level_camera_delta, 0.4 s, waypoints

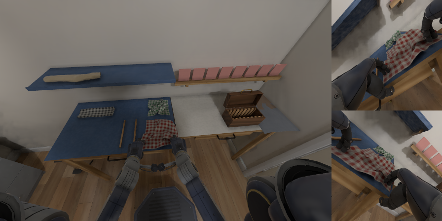R 47 638 276, -4 94 33, -13 -33 93, 44, tips 15 17 125, 24 76 126, 6 77 125, -10 40 66, -22 39 60. L -140 638 258, -2 94 34, 5 34 -94, 43, tips 15 -18 124, 24 -76 126, 6 -76 125, -10 -40 66, -21 -39 60. Base. Head -6 49. Camera 1443, 0 75 66, 100 0 0

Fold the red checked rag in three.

R501502498501500501474t500513500i500486500m500488500r500500500l500500500 L500503496501499500478t500488500i500514500m500501500r500500500l500500499 B500500500 E495500
